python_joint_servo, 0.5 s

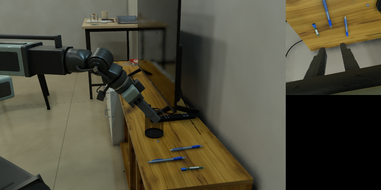R joints -24 91 19 -53 -30, 722 368 180, 44 48 -76, -74 68 0, 32. Torso joints 303. Camera 1174 -338 551, -54 77 -33, 82 57 0
arm.servo_j([-0.414, 0.091, 0.332, -0.933, -0.526])
arm.gripper.move(0.032)
torso.move(0.303)

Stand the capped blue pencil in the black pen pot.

arm.servo_j([-0.411, 0.087, 0.343, -0.920, -0.535])
torso.move(0.245)
